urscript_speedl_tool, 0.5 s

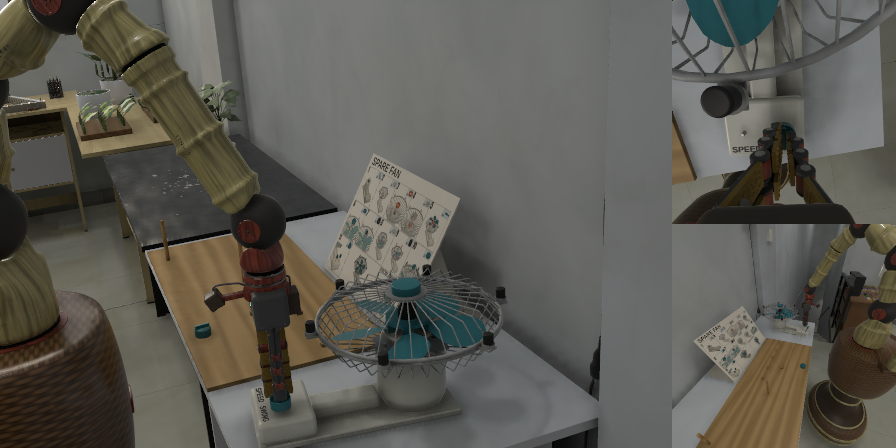R -146 653 1097, 0 100 0, 21 0 -98, 5. Base. Camera 1476, -3 33 94, 100 8 0

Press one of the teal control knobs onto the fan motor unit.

speedl(in_tool([0.000, 0.000, 0.008, 0.00, 0.00, 0.00]), a=5)
rq_move(255)
set_base([0.000, 0.000, 0.000])
